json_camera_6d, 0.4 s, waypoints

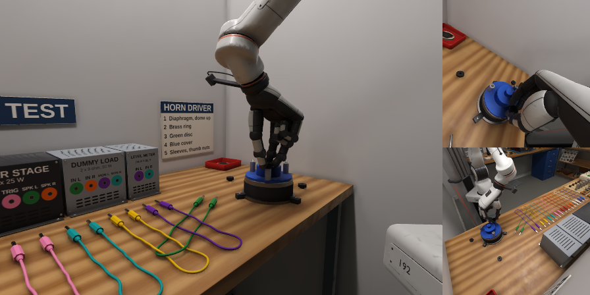R 123 32 643, -1 99 15, 78 -9 62, 16, tips 21 47 177, 34 84 177, 8 84 177, -14 60 80, -31 59 72. Base. Camera 1038, 0 -99 -14
{"arm": {"position": [0.123, 0.032, 0.643], "rotation": [-0.628, -0.120, 0.769, 0.778, -0.086, 0.622], "gripper": 0.016, "thumb": [0.021, 0.047, 0.177], "index": [0.034, 0.084, 0.177], "middle": [0.008, 0.084, 0.177], "ring": [-0.014, 0.060, 0.080], "little": [-0.031, 0.059, 0.072]}, "base": [0.000, 0.000, 0.000]}

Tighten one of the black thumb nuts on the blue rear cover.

{"arm": {"position": [0.123, 0.033, 0.644], "rotation": [0.214, -0.134, 0.968, 0.977, 0.034, -0.212], "gripper": 0.002, "thumb": [0.023, 0.062, 0.173], "index": [0.033, 0.079, 0.176], "middle": [0.009, 0.080, 0.175], "ring": [-0.015, 0.061, 0.080], "little": [-0.030, 0.059, 0.072]}, "base": [0.000, 0.000, 0.000]}
